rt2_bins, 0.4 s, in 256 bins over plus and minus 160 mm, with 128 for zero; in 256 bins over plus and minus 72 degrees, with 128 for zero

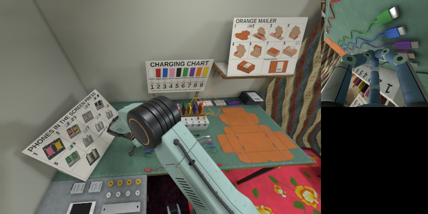R 386 207 43, -6 -67 -74, 90 28 -33, 0, tips 0 -7 147, 8 4 147, -7 4 148. Base. Camera 55 201 695, 70 -8 -71, -12 -99 0

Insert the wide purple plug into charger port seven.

0 130 133 128 163 125 127 194 128 114 128 138 134 129 116 135 128 128 128 128
